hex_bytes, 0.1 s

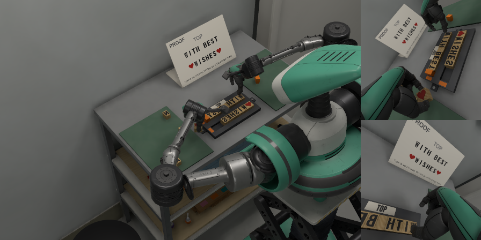R 158 1397 1406, -1 100 0, -35 0 94, 29, tips 15 16 124, 15 77 126, 6 43 74, -10 40 66, -22 40 59. L 5 1392 1208, 0 100 -1, 3 -1 -100, 13, tips 15 -26 124, 15 -64 125, 6 -45 63, -10 -43 56, -22 -42 51. Base. Camera 2315, -3 75 66, 100 5 0

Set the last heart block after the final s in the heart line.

6D589380D7FE80A889B368008008008008008008008008008008008008008008008DB7C681B803801671FFF800800800800800800800800800800800800800800800800800800
